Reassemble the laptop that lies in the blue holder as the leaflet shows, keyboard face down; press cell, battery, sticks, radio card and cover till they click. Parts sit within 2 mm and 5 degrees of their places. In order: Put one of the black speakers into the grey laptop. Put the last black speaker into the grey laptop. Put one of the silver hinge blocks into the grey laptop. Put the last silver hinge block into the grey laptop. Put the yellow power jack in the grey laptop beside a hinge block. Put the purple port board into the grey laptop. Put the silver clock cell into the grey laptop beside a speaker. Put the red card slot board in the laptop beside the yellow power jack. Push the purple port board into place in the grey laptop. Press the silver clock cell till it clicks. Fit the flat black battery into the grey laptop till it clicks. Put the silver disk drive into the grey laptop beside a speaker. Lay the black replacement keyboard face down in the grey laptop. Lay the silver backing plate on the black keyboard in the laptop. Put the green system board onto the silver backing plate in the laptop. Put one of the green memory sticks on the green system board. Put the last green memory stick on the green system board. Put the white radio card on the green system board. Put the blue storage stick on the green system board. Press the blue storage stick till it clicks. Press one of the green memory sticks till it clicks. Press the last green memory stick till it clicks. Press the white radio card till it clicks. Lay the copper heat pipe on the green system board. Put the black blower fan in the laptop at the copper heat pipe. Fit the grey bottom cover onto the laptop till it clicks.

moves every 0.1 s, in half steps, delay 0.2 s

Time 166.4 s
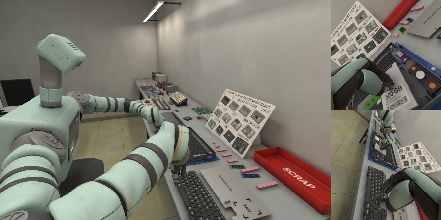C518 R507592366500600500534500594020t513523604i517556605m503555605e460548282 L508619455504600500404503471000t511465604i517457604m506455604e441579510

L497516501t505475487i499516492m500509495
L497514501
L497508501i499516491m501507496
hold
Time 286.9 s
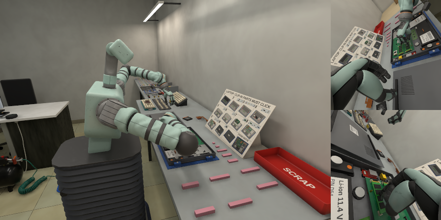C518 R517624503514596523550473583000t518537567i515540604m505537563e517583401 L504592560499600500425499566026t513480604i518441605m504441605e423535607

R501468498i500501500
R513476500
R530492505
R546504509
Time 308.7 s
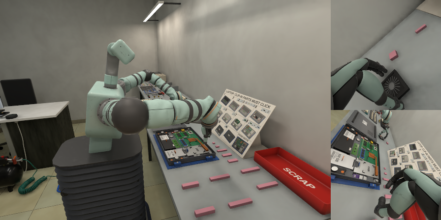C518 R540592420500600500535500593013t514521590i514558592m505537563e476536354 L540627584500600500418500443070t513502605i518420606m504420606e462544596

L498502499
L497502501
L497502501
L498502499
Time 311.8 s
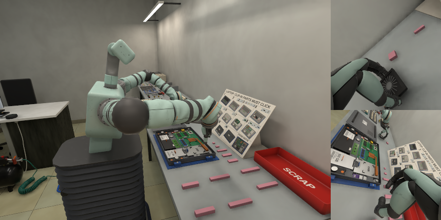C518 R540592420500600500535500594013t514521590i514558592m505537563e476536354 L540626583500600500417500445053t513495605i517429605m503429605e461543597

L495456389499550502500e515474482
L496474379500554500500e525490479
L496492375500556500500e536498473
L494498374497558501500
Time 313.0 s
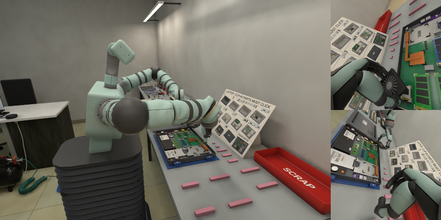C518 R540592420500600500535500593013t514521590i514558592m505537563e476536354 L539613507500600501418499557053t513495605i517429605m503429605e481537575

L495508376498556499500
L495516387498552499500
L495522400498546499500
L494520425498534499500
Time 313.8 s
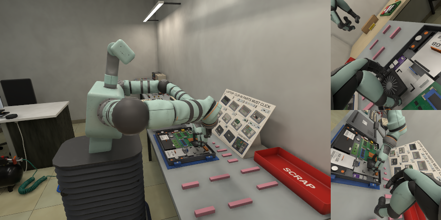C518 R540592420500600501535500594013t514521590i514558592m505537563e476536354 L538618462500600500474499597053t513495605i517429605m503429605e495557544

hold
hold
hold
hold
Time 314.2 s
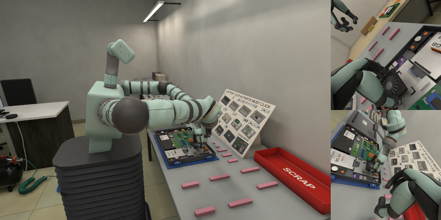C518 R540592420500600501535500594013t514521590i514558592m505537563e476536354 L538619461500600500475500597053t512495605i518429606m503429605e495558544

L499496504
hold
hold
hold
L496508500497500497500
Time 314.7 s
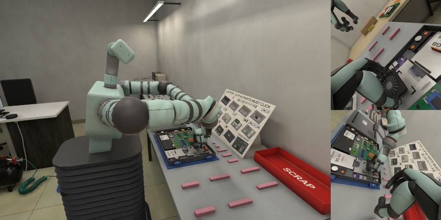C518 R540592420500600501535500593013t514521590i514558592m505537563e476536354 L538619461500600500475500597053t512495605i519429606m503429605e495558544

L494520500496500494500
L494522500497498497500
L496518500
hold
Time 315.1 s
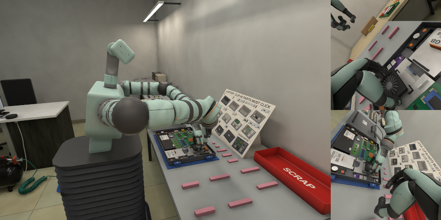C518 R540592420500600501535500593013t514521590i514558592m505537563e476536354 L538623461502600498475503597053t512495605i519429606m503429605e495561545

L497500501
hold
hold
Lt501488499i499508499m500505499
Lt500496500i500503500m500502500
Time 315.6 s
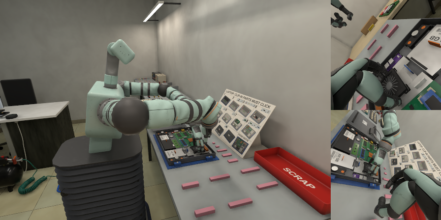C518 R540592420500600501535500593013t514521590i514558592m505537563e476536354 L538624461502600498474503597053t512495605i519429606m503429605e495562544

Lt500501500i500499500m500499500
Lt500501500i500498500m500498500
Lt500501500i500498500m500498500
Lt500502500i500498500m500497500
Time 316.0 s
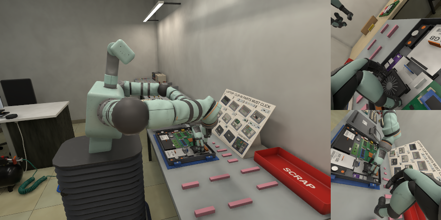C518 R540592420500600501535500593013t514521590i514558592m505537563e476536354 L538624461502600498474503597057t512497604i518428606m503428605e495562544

Lt500503500i500497500m500497500
Lt500502500i500497500m500497500
L497496501t500501500i500497500
L497484501t500499500
L497472501m500499500
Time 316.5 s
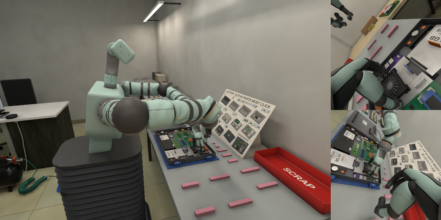C518 R540592420500600501535500594013t514521590i514558592m505537563e476536354 L538624461502600498474503597062t512499604i518425606m503424605e495562544

L497468501e499478502
L496468500i499500500
L496480500
hold
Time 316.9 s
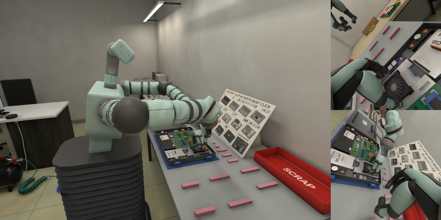C518 R540592420500600501535500594013t514521590i514558592m505537563e476536354 L538619461502600498474503597063t512499604i518423606m503423605e495557545

hold
hold
Lt501501500i500498500m500505499
Lt500505500i498494500m500519493
Lt500509500i496490499m501536475
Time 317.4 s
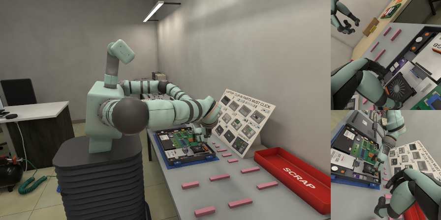C518 R540592420500600501535500594013t514521590i514558592m505537563e476536354 L538618461502600498474503597063t512499604i517423606m503423605e495557545

Lt500510499i496491498m502533463
Lm502519470
hold
Lm500502494
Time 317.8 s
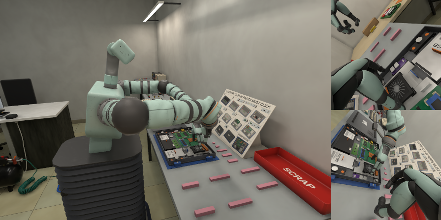C518 R540592420500600501535500593013t514521590i514558592m505537563e476536354 L538618461502600498474503597059t512508604i514413605m505461575e495557545

Lt500501500m500500495
hold
hold
R502502524500506500500 L493490523500490500500t500497501i499503500
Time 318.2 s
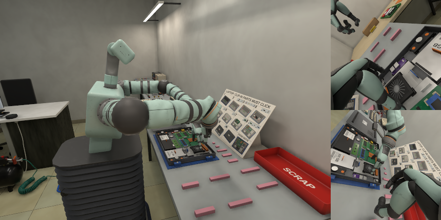C518 R540592420500600501535500594013t514521590i514558592m505537563e476536354 L538618461502600498474503597059t513510603i513415605m505464563e495557545

R509506550500514500500 L488482549500480500500t500492501i499508496
R515510578501520498500 L480478576498468499500t500489498i500510491
R520516601501526498500 L473478599498458499500t500488491i500508488
R520518617501530498500e588522550 L470482613498452499500t500489487i501508488
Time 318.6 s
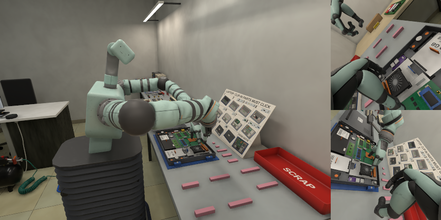C518 R542594430500600501544499590013t514521590i514558592m505537563e483538357 L536615471503600498460503592046t513503604i512425603m505463562e493549555

R523520622501534496500e595516570 L468488620499448502500t500490489i501510494
R524520624501534496500e597522583 L466494624499446502500t501489493i501510497
R525520627501534496500 L466496624500446500500t501490497i501505499
R527520628501534496500 L468498625500446500500t501494499i501505500
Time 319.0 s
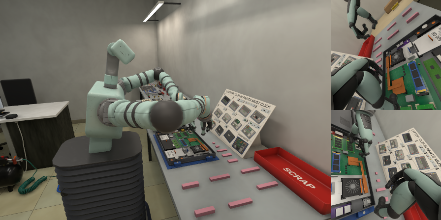C518 R547599452501600501562499578013t514521590i514558592m505537563e498541366 L530613493504600498432504573028t513490592i513435592m505463562e485538569

R525520627501534496500 L468498625500444500500i500504500
R524520624501534496500 L468498625502444501500
R524522622503534497500 L468498625502444501500t500499500
R526522623503534497500 L468502625500444500500t500497500e423498550
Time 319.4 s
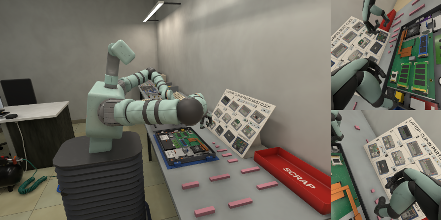C518 R553604481502600501580498560013t514521590i514558592m505537563e517547390 L523613521505600498408505539017t514482591i514441591m505463562e470540589

R524524622501534496500 L471508624500446500500t499500500i500502500e428498539
R522526611500532496500 L473512612502450501500t500497499i501505499m500500498
R519526597501528496500 L476518598502456501500t500500499i500501500m499500500
R516520572501520496500 L483516575502466501500t501499500i500498500m500500501
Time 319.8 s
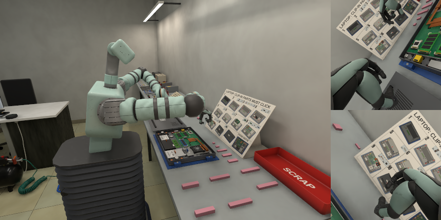C518 R560610511503600501594497535013t514521590i514558592m505537563e524553429 L516615550505600500400505494014t514480590i514444591m505463562e448540603

R510514547501514498500 L486512548502478501500m500500501
R505506521 L492504521t500499501
R499500502501502498500 L499498504503496499500
hold
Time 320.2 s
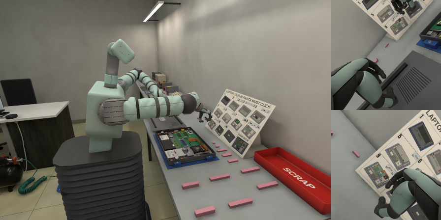C518 R562614523504600501597496524013t514521590i514558592m505537563e521557443 L513618562505600501403505477014t514479590i514442591m505463562e442541605

hold
hold
hold
R500496496
L498496495
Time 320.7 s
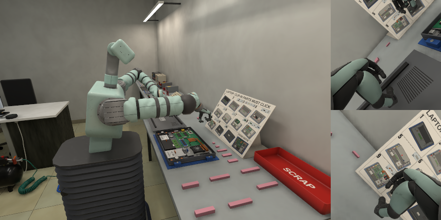C518 R562614523505600501597495524013t514521590i514558592m505537563e521557444 L513618563506600502403506476014t514479591i514442591m505463562e442541605

hold
R499496497
hold
hold
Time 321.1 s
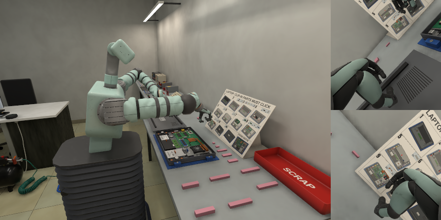C518 R562614522505600501597495524013t514521590i514558592m505537563e521557444 L513618562506600502403506476014t514479591i514442591m505463562e442541605

B498502500
B491509500
B482519500
B474529500
B468536500
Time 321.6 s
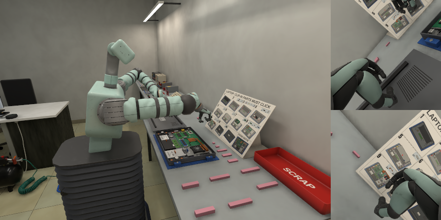C518 R561615523504600501597496524013t514521590i514558592m505537563e519557445 L512618563505600502403505476014t514479591i514442591m505463562e440541607

B463541500
B460544500
B459544501
B462542501
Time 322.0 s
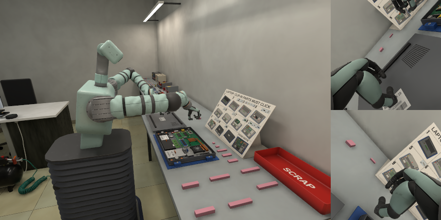C518 R543614535505600501597495524013t514521590i514558592m505537563e502557456 L494618575506600502403506476014t514479591i514442591m505463562e423541618

B466537500
B472530500
L505498493 B480522500
B489513500
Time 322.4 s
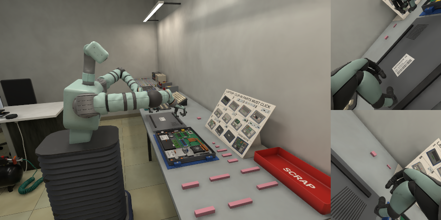C518 R522614550505600501597495524013t514521590i514557592m505537563e481557470 L472618589506600501403506476014t514479591i514442591m505463562e402541632

hold
hold
hold
L496494500500500500500
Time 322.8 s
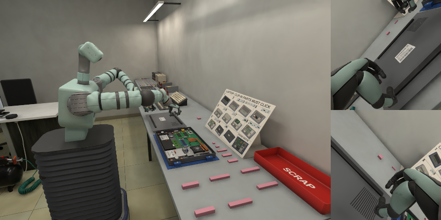C518 R515614554505600501597495524013t514521590i514558592m505537563e474558475 L466618594505600501403506476014t514479591i514442591m505463562e396542636

hold
L494496500
hold
hold
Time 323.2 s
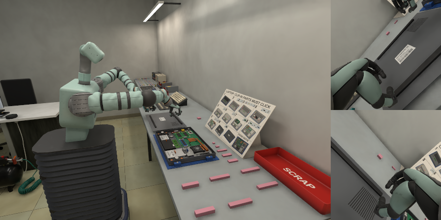C518 R515614554505600501597495524013t514521590i514558592m505537563e474557475 L466618594505600501403506476014t514479591i514442591m505463562e395541636

hold
hold
R516512502
R534526506
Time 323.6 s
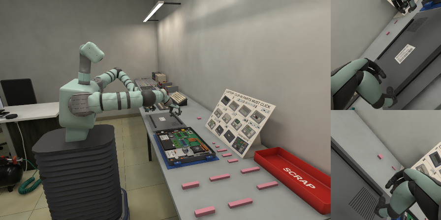C518 R515614554505600501597495524013t514521590i514558592m505537563e474557475 L466618593505600501403505476014t514479591i514442591m505463562e395541636

R538530508
R535526504503500499500
R519514501
R504502500
